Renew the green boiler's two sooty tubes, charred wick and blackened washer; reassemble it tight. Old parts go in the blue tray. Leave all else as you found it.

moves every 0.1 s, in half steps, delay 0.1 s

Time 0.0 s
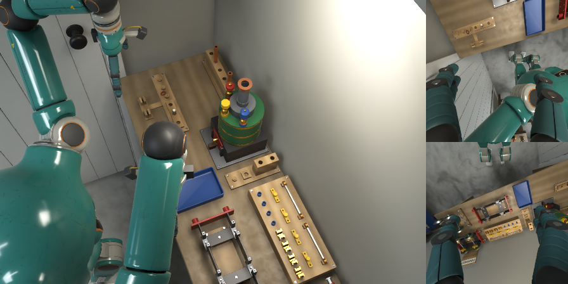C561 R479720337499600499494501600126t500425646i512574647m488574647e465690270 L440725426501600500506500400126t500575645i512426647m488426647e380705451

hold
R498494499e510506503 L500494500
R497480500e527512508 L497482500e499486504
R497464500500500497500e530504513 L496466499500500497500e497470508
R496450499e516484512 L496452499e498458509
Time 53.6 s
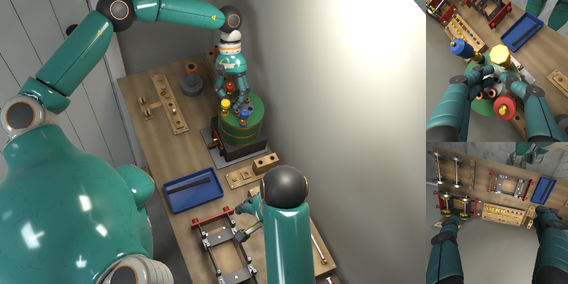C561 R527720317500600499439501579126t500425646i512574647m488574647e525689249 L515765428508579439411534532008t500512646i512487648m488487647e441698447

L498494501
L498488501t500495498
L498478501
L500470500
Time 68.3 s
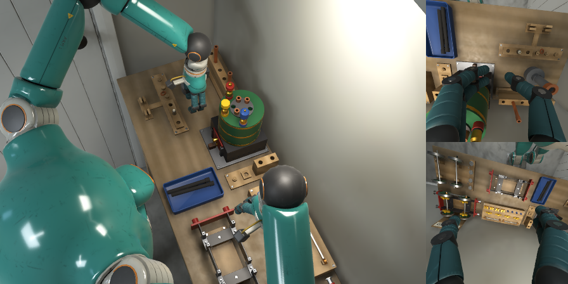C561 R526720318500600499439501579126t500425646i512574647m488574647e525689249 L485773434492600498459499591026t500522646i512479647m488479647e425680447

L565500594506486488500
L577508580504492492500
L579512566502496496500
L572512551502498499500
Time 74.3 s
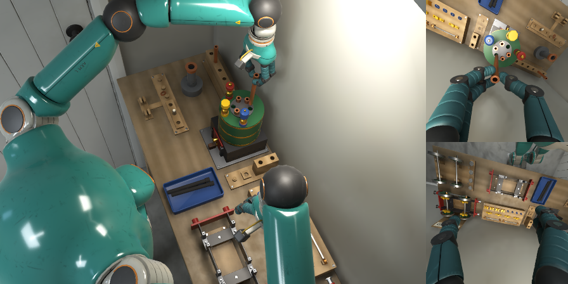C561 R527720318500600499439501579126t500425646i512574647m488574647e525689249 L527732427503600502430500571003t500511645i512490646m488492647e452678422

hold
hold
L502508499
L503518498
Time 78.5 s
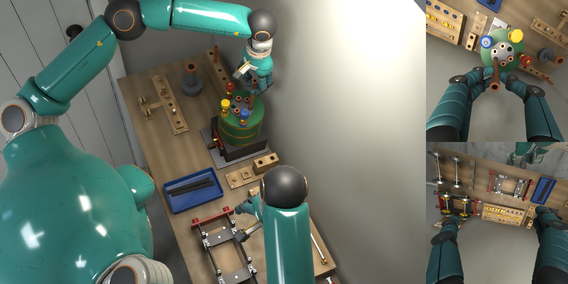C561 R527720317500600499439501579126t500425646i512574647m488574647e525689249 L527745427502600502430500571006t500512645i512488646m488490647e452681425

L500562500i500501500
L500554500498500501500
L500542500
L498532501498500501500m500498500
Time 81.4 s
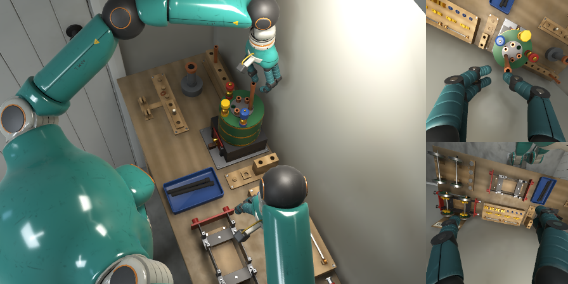C561 R526720317500600499439501579126t500425646i512574647m488574647e525689249 L531734424510599496430510571019t500519645i512482646m488482647e451679424

hold
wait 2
L499506498
L496512498
L496516501
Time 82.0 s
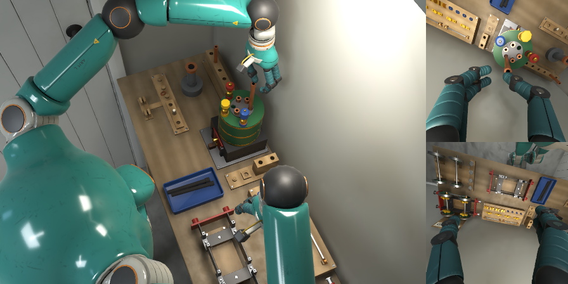C561 R527720317500600499439501579126t500425646i512574647m488574647e525689249 L531734423510599495430510571019t500519645i512482646m488482647e451679425

L500516503
L500518503
L500526503
L500532503t500504502
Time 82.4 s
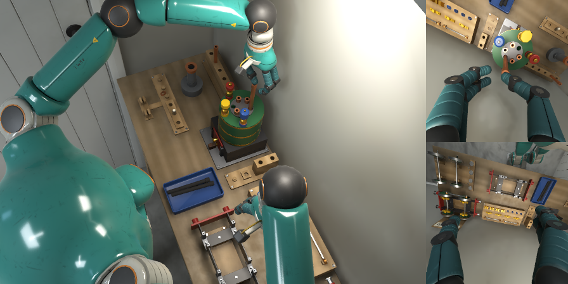C561 R526720317500600499439501579126t500425646i512574647m488574647e525689249 L530736424510599496430510571015t500515643i512482646m488482647e450680426

L501536502t500505503
L500536500t500506504
L500534500t500507504
L500526500t500508504
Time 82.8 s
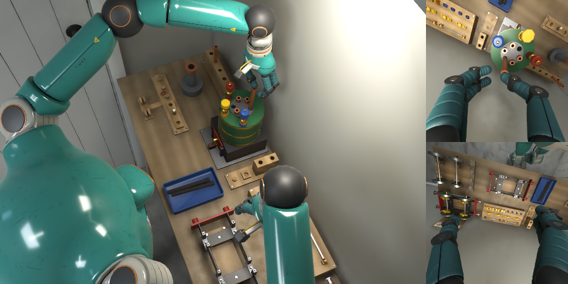C561 R526720317500600499439501579126t500425646i512574647m488574647e525689249 L530741424510599496430510571015t500515644i512482646m488482647e450681427

Lt500509503
hold
Lt500508503
hold
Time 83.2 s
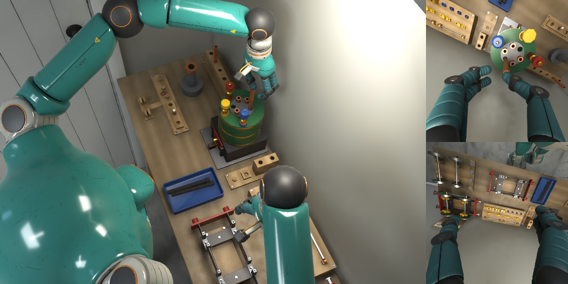C561 R526720317500600499439501579126t500425646i512574647m488574647e525689249 L530742424510599496430510571018t500518645i512482646m488482647e450681427

L499520498t500507502
L499532498t500507502
L500540500
L500544500
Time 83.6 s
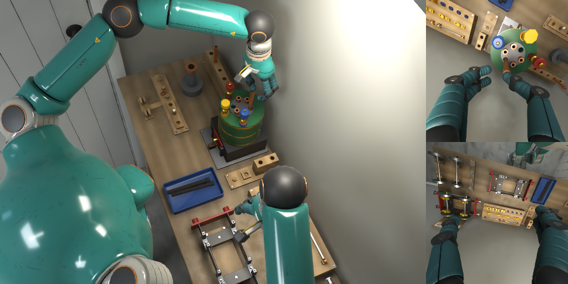C561 R526720317500600499439501579126t500425646i512574647m488574647e525689249 L530745424510599496430510571019t500518645i512482646m488482647e450682428

L498546501
L498546501e504510505
L497544500
L499544498t500508503
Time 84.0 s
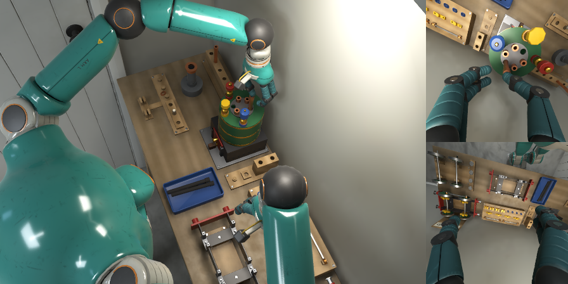C561 R526720317500600499439501579126t500425646i512574647m488574647e525689249 L531751424510599496430510571018t500518645i512482646m488482647e451684428

L499544498
L497546500
L497544500
L497544500t500508502
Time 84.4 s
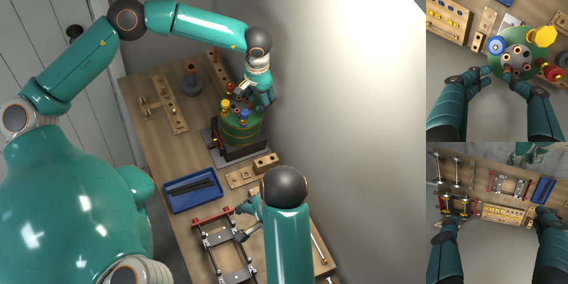C561 R526720317500600499439501579126t500425646i512574647m488574647e525689249 L531757424510599496430510571019t500518646i512482646m488482647e452685429

L497544500
L496544498
L496536498
hold
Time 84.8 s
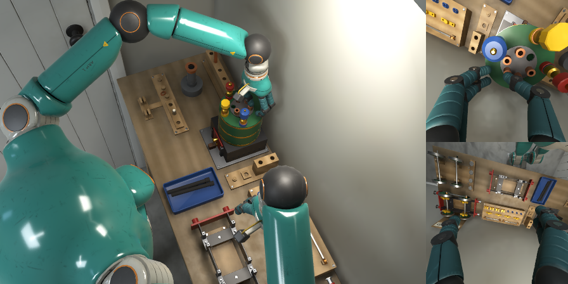C561 R526720317500600499439501579126t500425646i512574647m488574647e525689249 L531763424511599496430510571019t500519645i512482646m488482647e453688430

hold
L497496500
L499466498
L497432500
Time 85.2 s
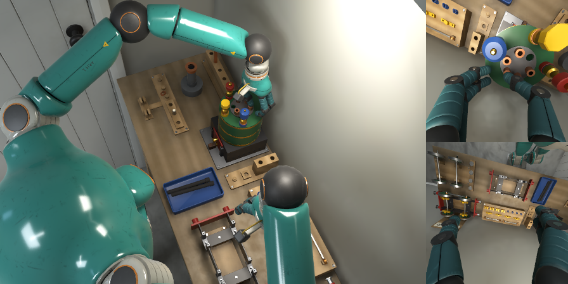C561 R527720317500600499439501579126t500425646i512574647m488574647e525689249 L531762424510599496430510571020t500520645i512482646m488482647e453688429

L499416498t500497499
L498430501t500494498
L499450506t500497498i500497500m500497499
L493470518m500497500
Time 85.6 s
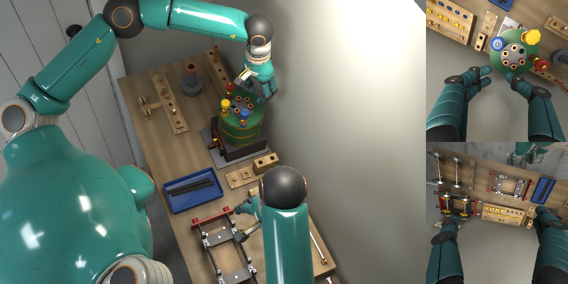C561 R526720317500600499439501579126t500425646i512574647m488574647e525689249 L530746424510599495430510571022t500522646i512482646m488482647e451682428

L484486535m500497500
L469500562
L458510586i500499500
L450516602
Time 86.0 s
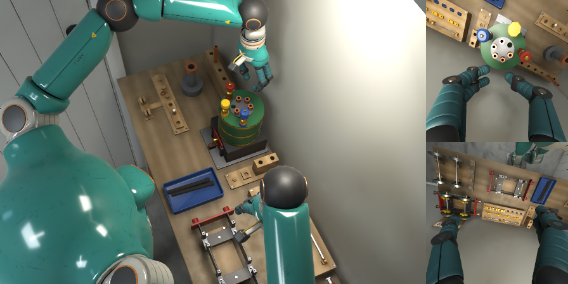C561 R527720317500600499439501579126t500425646i512574647m488574647e525689249 L525743434510599495430510571025t500522645i512480646m488479647e447681431

L448520609
L450532612501504502500
L456544610505508504500
L462558605506510505500
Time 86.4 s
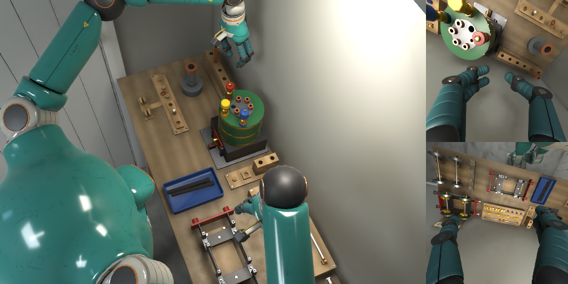C561 R526720317500600499439501579126t500425646i512574647m488574647e525689249 L515748458510599496432510572026t500522645i512479646m488479647e438684442

L467568601506514505500
L470574599506514505500
L474572594508514504500
L476564584508514504500
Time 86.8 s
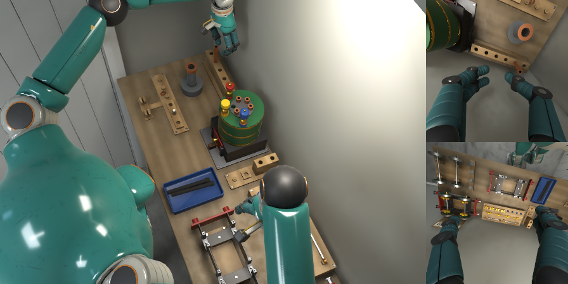C561 R527720317500600499439501579126t500425646i512574647m488574647e525689249 L508763480506600500439504579026t500522645i512479646m488479647e437696449

L479556571505512504500
L486542554504508502500
L491530537504506502500
L496514518
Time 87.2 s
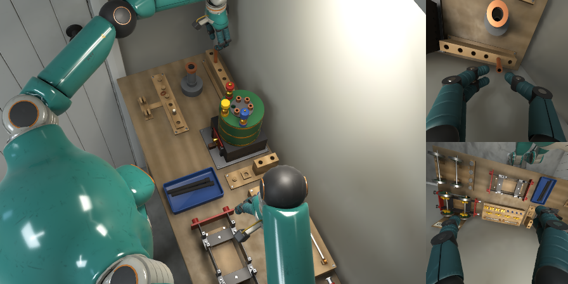C561 R527720318500600499439501579126t500425646i512574647m488574647e525689249 L504773494504600503445500583026t500522645i512479646m488479647e440708451

hold
L500500500
hold
hold
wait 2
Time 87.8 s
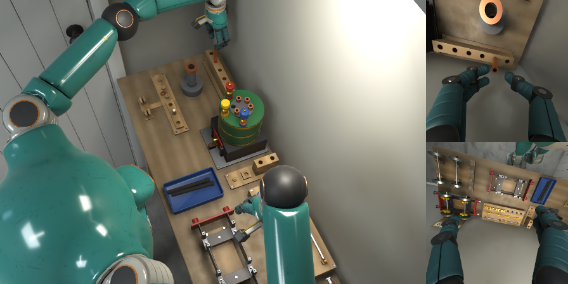C561 R527720317500600499439501579126t500425646i512574647m488574647e525689249 L503775496504600504446499584026t500522645i512479646m488479647e441710451

L500520500
L503538500
L503546500
L503536500
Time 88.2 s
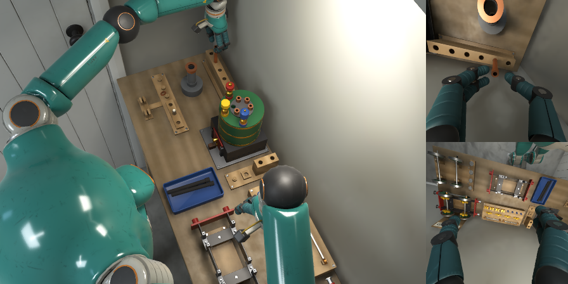C561 R527720317500600499439501579126t500425646i512574647m488574647e525689249 L504780496504600504446499584026t500522645i512479646m488479647e441713451

L501520502
L500506500
hold
hold
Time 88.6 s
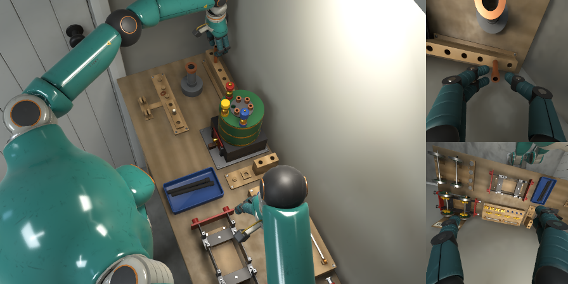C561 R526720317500600499439501579126t500425646i512574647m488574647e525689249 L504784496504600504446499584026t500522645i512479646m488479647e442716450

hold
Lt500495500i500504500m500505500
hold
Li500504500m500505500
Lt500495500i500504500m500505500
Li500504500m500505500
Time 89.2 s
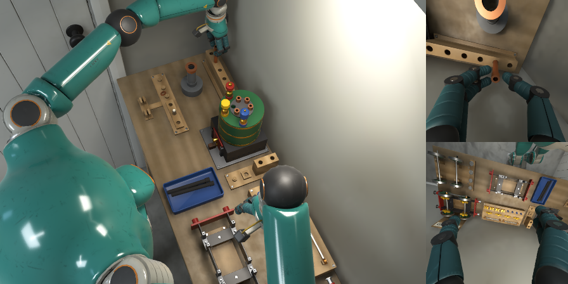C561 R527720317500600499439501579126t500425646i512574647m488574647e525689249 L504784496504600504446499584017t500518645i512483646m488484647e442715451

Lt500496500i500504500m500505500
Lt500495500i500505500m500505500
Li500505500m500505500
Lt500501500i500502500m500506500
